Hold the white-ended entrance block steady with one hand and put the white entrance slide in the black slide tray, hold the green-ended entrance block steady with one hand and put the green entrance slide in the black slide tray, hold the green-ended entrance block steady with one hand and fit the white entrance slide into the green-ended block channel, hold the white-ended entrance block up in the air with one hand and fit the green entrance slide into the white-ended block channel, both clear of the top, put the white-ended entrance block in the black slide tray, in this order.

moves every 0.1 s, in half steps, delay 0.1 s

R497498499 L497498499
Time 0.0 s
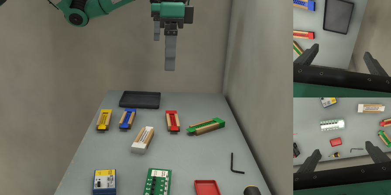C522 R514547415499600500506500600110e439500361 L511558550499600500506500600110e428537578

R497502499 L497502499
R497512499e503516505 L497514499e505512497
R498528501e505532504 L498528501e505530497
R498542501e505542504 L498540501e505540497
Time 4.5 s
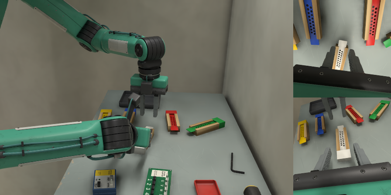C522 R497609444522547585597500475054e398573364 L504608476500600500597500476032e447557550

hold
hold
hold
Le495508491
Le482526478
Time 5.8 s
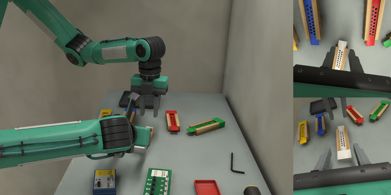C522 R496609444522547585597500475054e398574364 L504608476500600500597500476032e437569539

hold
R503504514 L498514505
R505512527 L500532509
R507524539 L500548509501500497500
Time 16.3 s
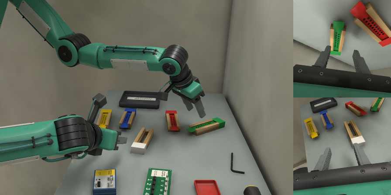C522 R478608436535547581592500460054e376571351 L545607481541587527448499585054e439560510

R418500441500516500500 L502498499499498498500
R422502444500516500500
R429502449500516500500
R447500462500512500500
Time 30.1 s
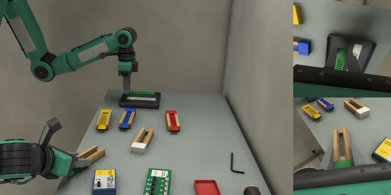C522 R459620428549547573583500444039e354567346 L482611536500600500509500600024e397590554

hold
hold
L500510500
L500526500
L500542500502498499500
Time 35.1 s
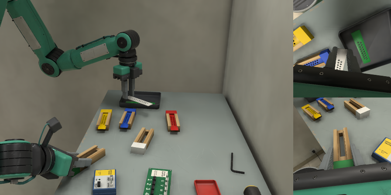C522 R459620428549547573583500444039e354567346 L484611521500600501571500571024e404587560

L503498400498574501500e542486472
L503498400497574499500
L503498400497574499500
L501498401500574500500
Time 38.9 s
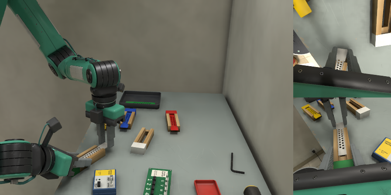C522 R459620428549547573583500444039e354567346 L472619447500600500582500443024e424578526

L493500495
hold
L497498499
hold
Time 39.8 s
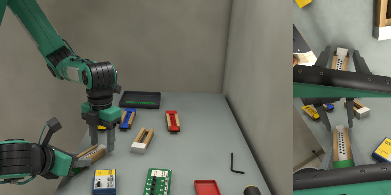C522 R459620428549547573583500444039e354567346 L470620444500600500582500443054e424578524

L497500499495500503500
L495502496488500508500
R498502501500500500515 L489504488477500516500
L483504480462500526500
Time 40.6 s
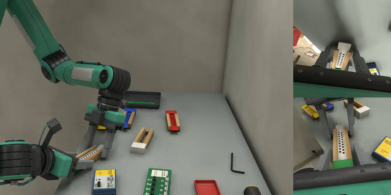C522 R459620428549547573583500444054e354568346 L465621438474589463582501443054e417582526

R493484495 L493500495495500503460
R485460483 L496498497498500501460
R472448463 L498498501500500500460
R456452440 L499498503501500497490
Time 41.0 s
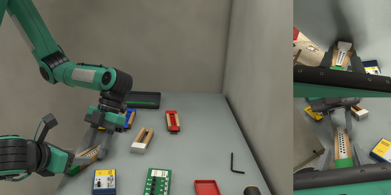C522 R457615425549547573583500444054e352565343 L464622436471587460582501443039e416583526

R446462425 L499498503499500498490
R440468418 L499498503500500500490
R446478425
R456492440
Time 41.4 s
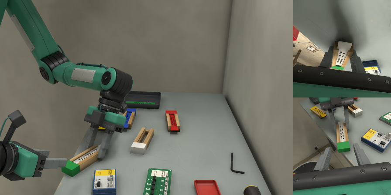C522 R445607408549547573583500444054e341549333 L465621436472587460582501443039e416583526

R471498461
R486498482
hold
hold
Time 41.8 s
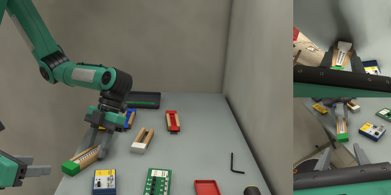C522 R440606400549547574583500444054e332544333 L465621436472587460582501443039e416583526

R499500503
L496492502
L496480502
R504498507 L499462503502498499500
R517498516500498500500 L505444504503496501500
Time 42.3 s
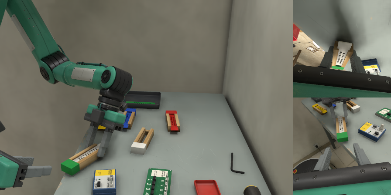C522 R440606401549547574583500444054e332545333 L464620436472587460582500443039e416583526

R536500531500494500500 L516442510510488502500
R558500547498490501500 L533454517520472503500
R572500557498486501500 L550468524529456503500e526478476
R576500560500486500500 L563482531536446504500e530474471
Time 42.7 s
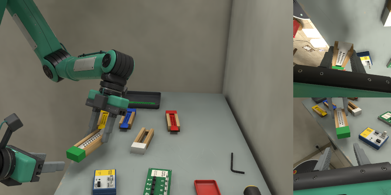C522 R448607407546547576585501448054e343550333 L469609438475590464588506454039e420580525

R575498563499486498500 L570488536539440505500e535470471
R575498563499486498500 L571488538536436504500e537468476
R574498561500488500500 L571492538530432502500e546462494
R574500561498488501500 L572496539525430501500e542464499
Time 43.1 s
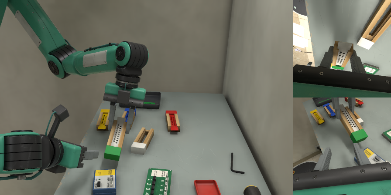C522 R466607420537547580591500458054e362562340 L484606445484597481599516500039e428574519

R577500562497486499500 L574496543519430497500
R576498560499486498500 L573498541515428494500
R570498558500488500500 L573498541512428494500
R567500556498488501500 L572498539512428492500
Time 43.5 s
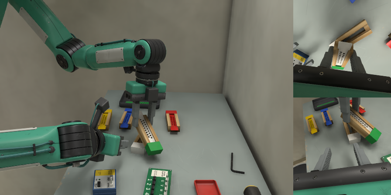C522 R483608433529547584595500467054e383570351 L501606454492599491584511554039e435568518

R555500546497490499500 L573498541510428488500
R536498531499494498500 L571498542508428485500
R518496518 L571498542506428481500
R504496507500500500500 L570498540505428479500
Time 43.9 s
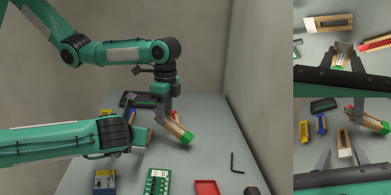C522 R496608443522547585597500475054e398572362 L518606463503600498542500591039e439563516

L570496540504428478500
L570496540503430476500
L569496539501432475500
L565498539500434473500
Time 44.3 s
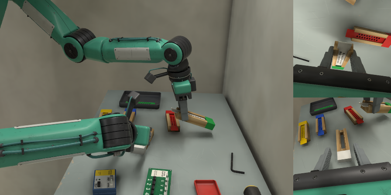C522 R496608444522547585597500475054e399572362 L534606472518598508488494599039e443557514

L552496532500448478500
L533496521501466484500
L517496511500480491500
R499498503
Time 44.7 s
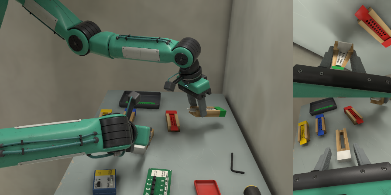C522 R496608444522547585597500475054e399572362 L546606478528595518450499586039e447551512

hold
L497498504
hold
L497500504
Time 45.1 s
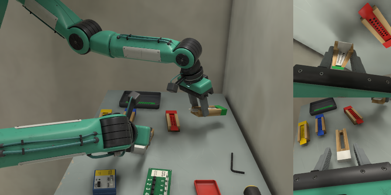C522 R497608444522547585597500475054e399572362 L547606479528594518447500585039e448550511

L496504502501500497500
L496514502503500496500
L495524503504500494500
R498498501 L495528503504500494500
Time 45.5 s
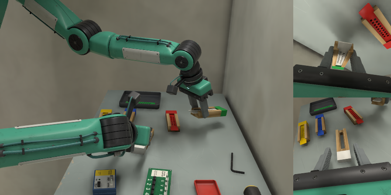C522 R497608444522547585597500475054e399572362 L547608479529594519447499585039e447551511

L495530503504500494500
L496528502504500491500
L496528502506500490500
L496524502506500490500
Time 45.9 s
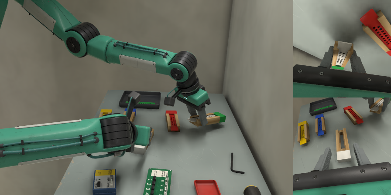C522 R497608444522547585597500475054e399572362 L546615479534591522447500585039e445553511

L496522502504500491500
L496518502504500494500
L496512502504500494500
L496506502
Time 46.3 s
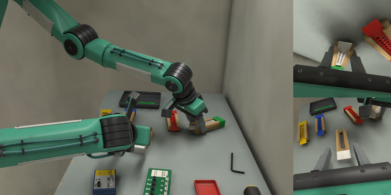C522 R497608444522547585597500475054e399572362 L546621479540588526446499584039e444554510

L496504502501500497500
L496500502
L496500502
hold
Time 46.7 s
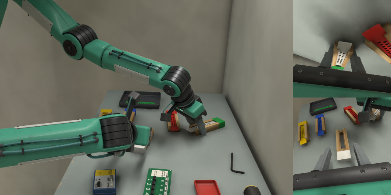C522 R497608444522547585597500475054e399572362 L546622479542587527447499584039e443555509

hold
L497500504500500500515
R496498502500498500500
hold
hold
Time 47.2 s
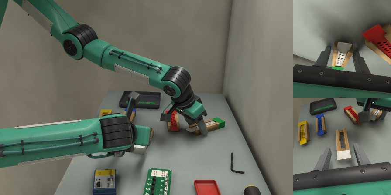C522 R496608444522547586597500475054e399572362 L546622479542587527447499585054e444554509

hold
L497494504
L500482504
L501468506
L498450514500502500500
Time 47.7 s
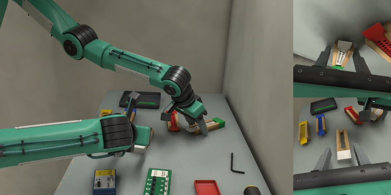C522 R496608444522547586597500476054e399572362 L546621479542587527447499585054e444555510

L492442524499506503500
L468458543497510508500e482542557
L442480559496516513500
L425496568496520518500
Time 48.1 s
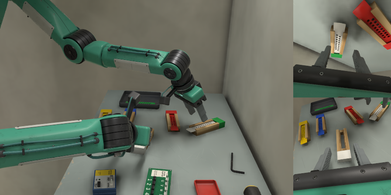C522 R496608444521547586597500476054e399572362 L544610484541588524450499587054e441561518

L418500572496522518500
L416504572497522520500
L416506572497522520479
L416504572497522520500
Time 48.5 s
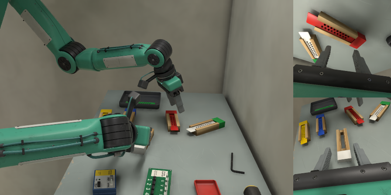C522 R496608444522547586597500476054e399572362 L527610499532594515466496594054e429575534

L414504573497522520500
L416504572497522520500e454522573
L416504572497522520500
L416504572497522520500
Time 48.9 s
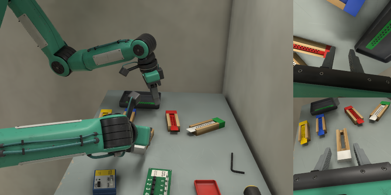C522 R496608444521547586597500476054e399572363 L509611514521598508483496598033e417583550

L416504572495522521500
L418502572495522521500
L423502564496520518500
L443502547497514513500
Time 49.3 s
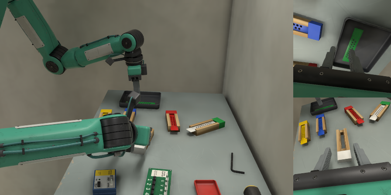C522 R496608444522547586597500476054e399572363 L491611529507600502501498600033e406585565

L464502530500508509500
L483502515501504506500
hold
L498498501
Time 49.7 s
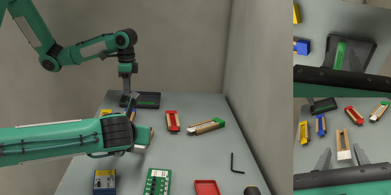C522 R496608444522547586597500476054e399572363 L482612537501600501508499600033e400585572

hold
R497498504 L498500501
R499504512 L498512501
R503514523 L498524501
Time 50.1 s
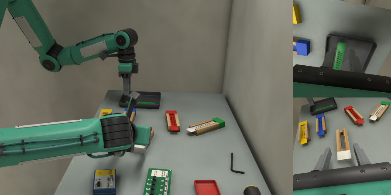C522 R496608444522547586597500476054e399572363 L482612537500600501508499600033e400585572

R508526537 L498538501497500499500
R510534542 L498546501
R508538538 L497536499
R505536531 L499518498500500500500
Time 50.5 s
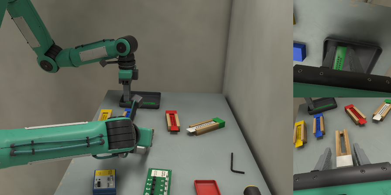C522 R498614451521547586597500476054e402575369 L482620537500600500508500600033e398586572

R501524520 L499506498
R500512509
R500504504502500499500
hold
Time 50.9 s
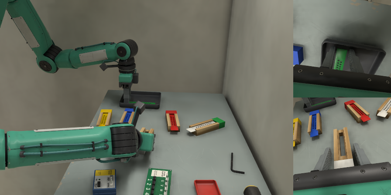C522 R499620456521547586597500476054e403577374 L482623537500600500508500600033e397586571

hold
R497498499500500500460
R497498499500500500460
R499498498500500500460
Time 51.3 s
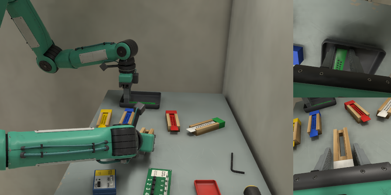C522 R499620456521546586597500476050e403577375 L482623537500600500508500600033e397586571

R500498500499500498490
R498498501499500498490
R498498501498500501490
hold
